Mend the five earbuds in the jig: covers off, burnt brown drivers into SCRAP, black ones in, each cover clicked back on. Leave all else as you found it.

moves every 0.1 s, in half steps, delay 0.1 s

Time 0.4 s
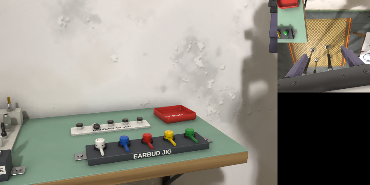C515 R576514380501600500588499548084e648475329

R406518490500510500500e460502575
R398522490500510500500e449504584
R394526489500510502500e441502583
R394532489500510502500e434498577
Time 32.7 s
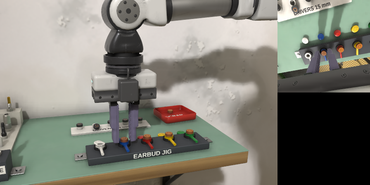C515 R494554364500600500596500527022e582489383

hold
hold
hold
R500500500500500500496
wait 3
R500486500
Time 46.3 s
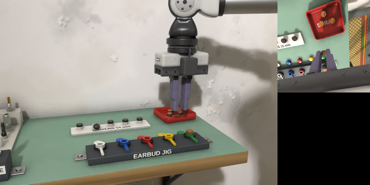C515 R525549396500600500595500531014e612491374

R526526572e503520503
R519530550502498500500e503522503
R510536525e501518502
R504534509500498500500
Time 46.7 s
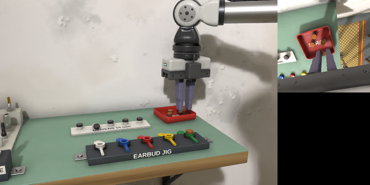C515 R530555409500600500595500532014e614496375

R500524500
hold
hold
hold
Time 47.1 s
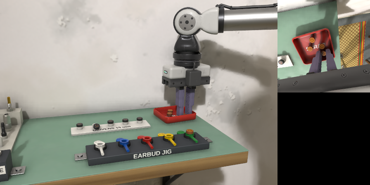C515 R530559409500600500594500533014e613497375

hold
R498500500500500500510
R500500500500500500505
hold
R500500500
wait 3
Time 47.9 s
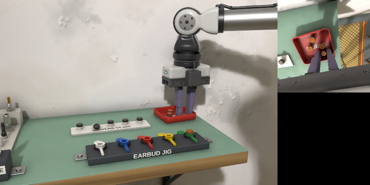C515 R530559409500600500594500533019e613497375

hold
R500482500500500500503
R499468498
R498462481500502500500
R497468460
R494474437500504500500e515478487
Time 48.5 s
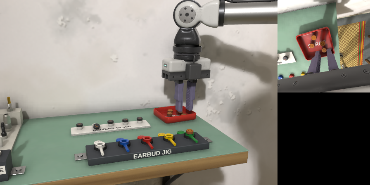C515 R530554408500600500595500533020e613495375

R494482422e513478487
R491488416500504500500e513482489
R492494414e508488492
R492498414498504500500e508488494
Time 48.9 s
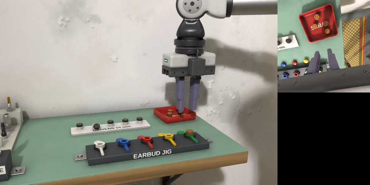C515 R528549391500600501595500530022e617490372

R493504416e503490495
R494508431498504500500
R496514448
R496522472
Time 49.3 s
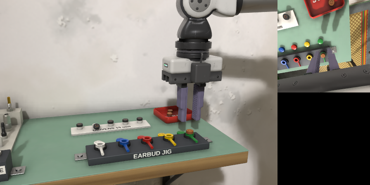C515 R527550376500600501596500528022e617489371

R498528489
R500522500
hold
hold
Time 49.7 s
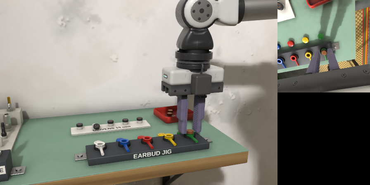C515 R527554374500600500596500528022e617491372

hold
R500500500500500500490
hold
hold
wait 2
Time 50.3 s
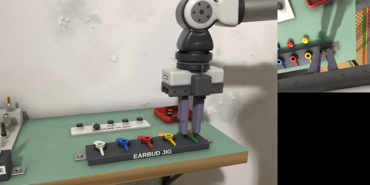C515 R527554374500600500596500528014e617491372

R500500500500500500496
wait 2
R500486500
R499474504
R497472528
R492480558500498500500e493494504
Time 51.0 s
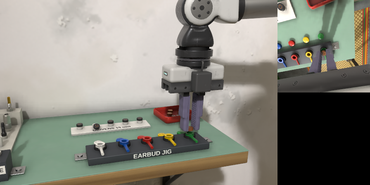C515 R527551374500600500596500528014e617490372

R488490586500496500500e483500510
R487496598502494500500e476506515
R488506604e473514518
R488512602502496500500e471516520
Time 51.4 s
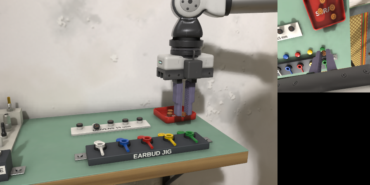C515 R525549389500600500595500530014e614490373

R491524582e473520518
R493532556502496500500e480522514
R495538528e487520509
R499536512
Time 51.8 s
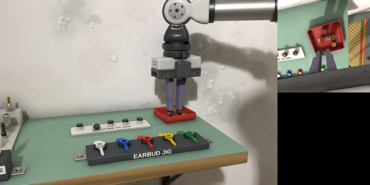C515 R523554406500600500594500533014e608495377

R500524502
hold
hold
hold
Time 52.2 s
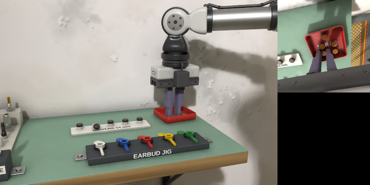C515 R522558407500600500594500533014e608497378

R500500500500500500510
R500500500500500500505
hold
hold
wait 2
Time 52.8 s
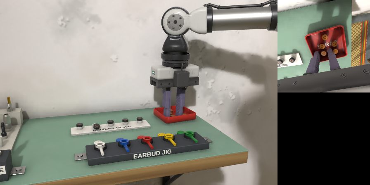C515 R522558407500600500594500533019e608497378

hold
hold
R500482500500500500503
R497466497
R476460490500502500500
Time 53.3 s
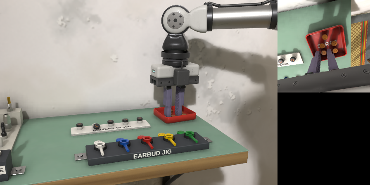C515 R522555406500600500594500533022e608495377

R450468484500504500500e460476511
R424480476500504500500
R412492471500506500500
R422510473500506500500
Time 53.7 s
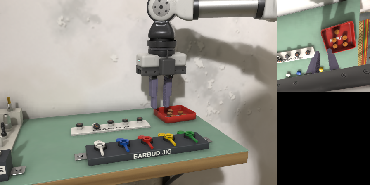C515 R509551402500600500595500530022e597492381

R445522483500506500500
R471520491
hold
hold
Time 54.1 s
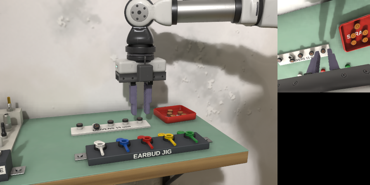C515 R502554399500600500596499527022e590494383

hold
R500514498e500500500
R499524498
R499520498
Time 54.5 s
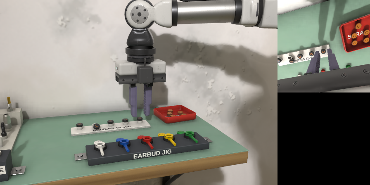C515 R502556399500600500596500527022e590494383

hold
R500502500
hold
hold
R500500500500500500490
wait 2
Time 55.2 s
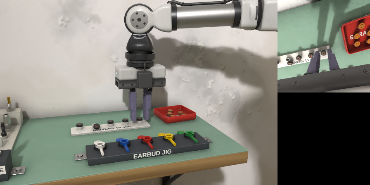C515 R501557399500600500596500527022e590495383

hold
hold
R500500500500500500496
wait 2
R500486500
R503472497
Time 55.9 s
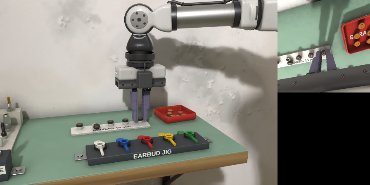C515 R501557399500600500596500527014e590495383

R519464480
R540468460e545478484
R562474439e570478475
R576482424498500500500e579482470
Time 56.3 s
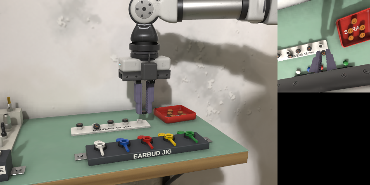C515 R507551394500600501596500527014e598491380

R580492416e580488466
R576500422e576494465
R565510435e563500468
R549516450
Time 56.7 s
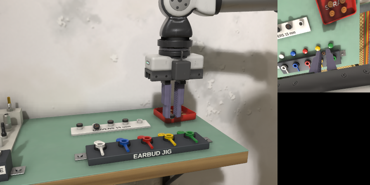C515 R522549378500600501596500527014e614489373

R527520472
R509520490
R500520500
R500518500
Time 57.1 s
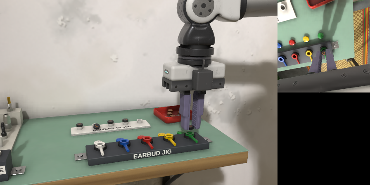C515 R527553373500600500596500527014e617491372

R500510500
hold
hold
R500504500498500500510
R500504500500500500508
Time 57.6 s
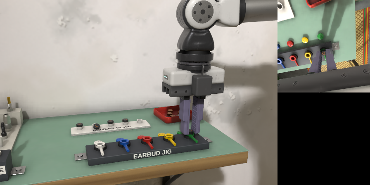C515 R527554373500600500596500527014e617492372

R500504500500500500500
hold
hold
hold
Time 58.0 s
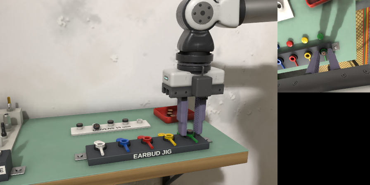C515 R527555373500600500596500527022e617492372

hold
hold
R500486500
R495472503
R478470515
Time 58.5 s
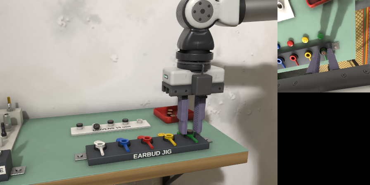C515 R527552374500600500596500527022e617491372

R456480529e456486520
R436488544e435490530
R421492555e422496535
R414498560e414502535
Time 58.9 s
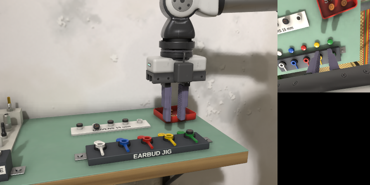C515 R515549381500600500596500527022e605489377

R414502560e414506531
R419508557e418510526
R424512552e421512520
R438520543e439514514
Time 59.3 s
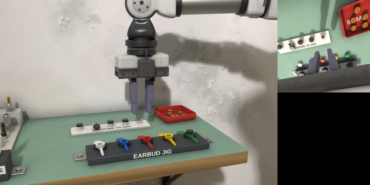C515 R500550391501600499596499527022e592490382

R456526531
R477532517
R492532506501500502500
R501522502
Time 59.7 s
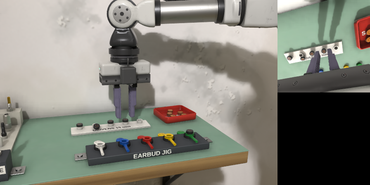C515 R492556397500600500596500527022e582494384

hold
hold
hold
R500498500500500500490
hold
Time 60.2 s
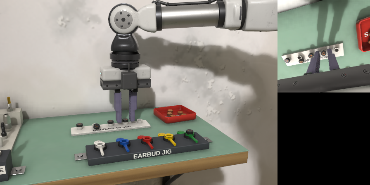C515 R493557397500600500596500527022e582495384

hold
hold
R500500500500500500496
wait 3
R500488500
R503474497
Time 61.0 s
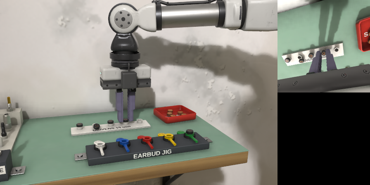C515 R493557397500600500596500527014e582495384

R517466479
R534468459e538474488
R554474437e558472483
R568482422e571478480
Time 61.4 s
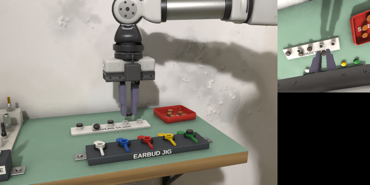C515 R497551392499600501596500527014e589490382

R576492415e573484476
R571500418499500498500
R559508432
R543514451
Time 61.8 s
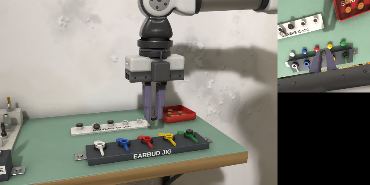C515 R512549375500600501596500527014e603488378

R523518473
R509520490
R502520499
R500518500
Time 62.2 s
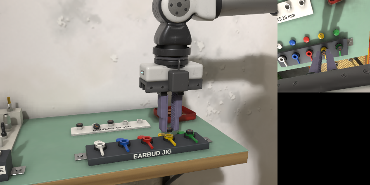C515 R516553370500600500596500527014e606490377

hold
R500504500
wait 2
R500504500500500500510
R500504500500500500508
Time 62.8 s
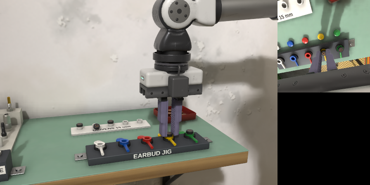C515 R516554370500600501596500527014e606491377

hold
hold
hold
R500498500
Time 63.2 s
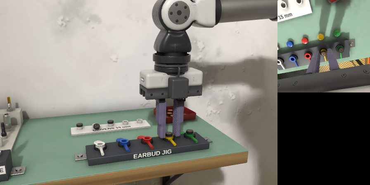C515 R516555370500600501596500527022e606491377

hold
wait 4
R500486500
R495474503
R480472516e479484503
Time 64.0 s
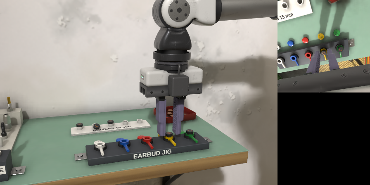C515 R516552371500600501596500527022e606490377

R460480530e462488512
R440488545e442494519
R427494555e429502522
R420498561e421506522
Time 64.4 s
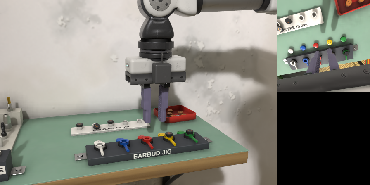C515 R505549379500600500596500527022e595488380

R420502561e422508518
R423506558e426512515
R428514553e429516512
R442520544501500502500e442516509
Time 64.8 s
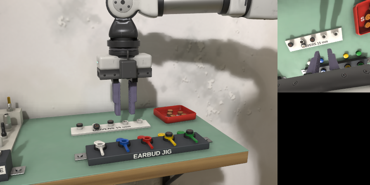C515 R489550390501600499596499527022e579491384

R460528531
R480532516
R493532504
R500520502
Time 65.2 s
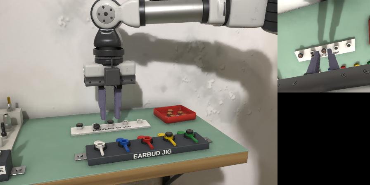C515 R484556394500600500596500527022e574494385

hold
hold
hold
R500500500500500500490
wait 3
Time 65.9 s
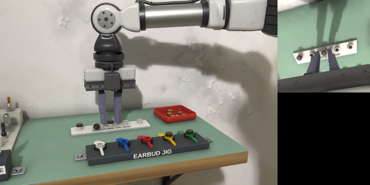C515 R484557394500600500596500527021e574495385

hold
R500500500500500500496
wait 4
R500486500
R503474497
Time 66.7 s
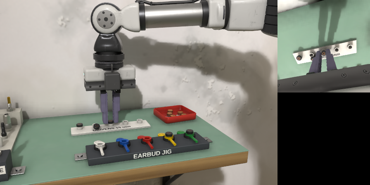C515 R484557394500600500596500527014e574495385

R515466479
R531468458e537474492
R550474436e552472490
R562482420498500500500e562478488
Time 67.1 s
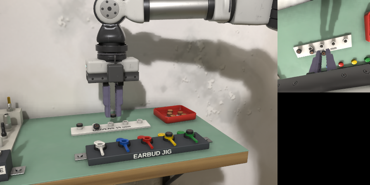C515 R488551389500600501596500527014e580490383

R566492413e563482486
R563500416
R554508431
R539514448
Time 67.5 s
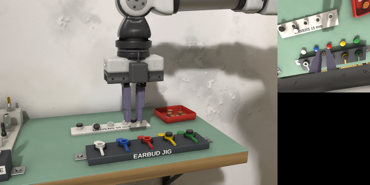C515 R501549372499600501596500528014e592487381

R521520472
R509522490
R500520500
R500516500
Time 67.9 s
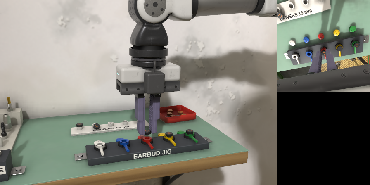C515 R505553367500600500596500527014e594489381

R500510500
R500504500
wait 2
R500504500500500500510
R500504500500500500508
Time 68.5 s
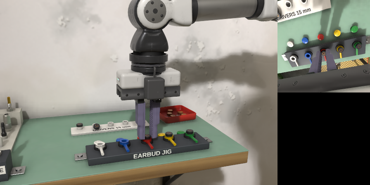C515 R505554367500600500596500527014e594490381

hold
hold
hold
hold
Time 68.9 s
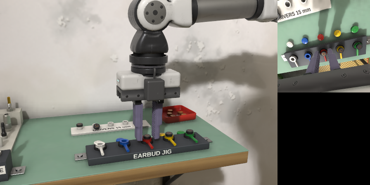C515 R505555367500600500596500527022e594490381

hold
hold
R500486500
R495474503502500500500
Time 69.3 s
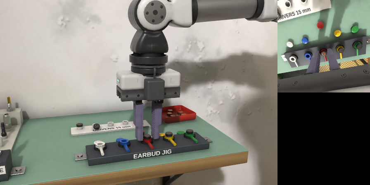C515 R505555367500600500596500527022e594490381

R475472519511496505500e484478498
R452480536520490509500e471478501
R432490552526488512500e458484504
R420496561526488512500e449494508
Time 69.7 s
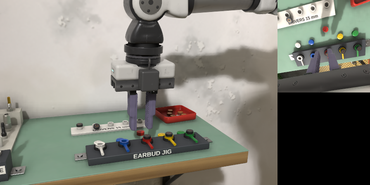C515 R499550372495599509595502532022e589486381

R413504564528488513500e444502509
R415514562527486515500e449508508
R433524550527486515500
R454530536526488512500
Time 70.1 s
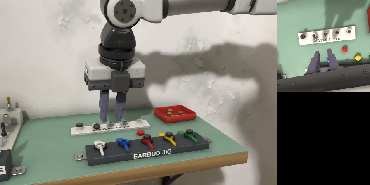C515 R482551384485595526592504540022e579487383

R477522519519492509500
hold
R500500500501500502500
hold
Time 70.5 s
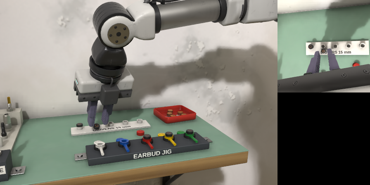C515 R477555388479591535589503545022e578489383

R500500500
R497506503
R494516507
R494520507
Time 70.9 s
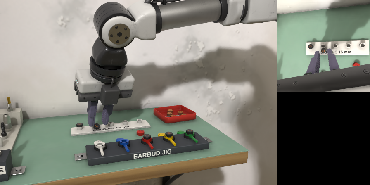C515 R477555388479591535589504545022e578489383

hold
R500504500
hold
hold
